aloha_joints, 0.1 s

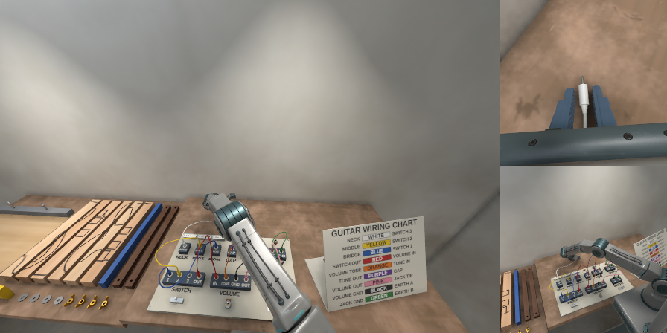R joints -38 73 -8 54 -40 64 -63, 692 254 16, 34 -59 -73, -86 -51 0, 21. Torso joints 586. Base. Camera 13 155 769, 85 5 -53, 6 -100 0
[-0.668, 1.278, -0.140, 0.947, -0.695, 1.114, -1.101, 0.19, 0.586, 0.000, 0.000, 0.000]

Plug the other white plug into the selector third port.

[-0.668, 1.278, -0.140, 0.948, -0.695, 1.114, -1.101, 0.00, 0.586, 0.000, 0.000, 0.000]
